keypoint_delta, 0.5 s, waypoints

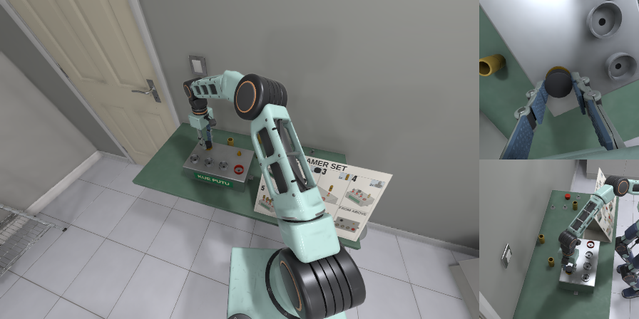R -167 567 593, 0 100 0, -49 0 -87, 40. Camera 703, 0 76 65, 100 0 0

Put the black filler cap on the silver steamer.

R502499497520500449483501552
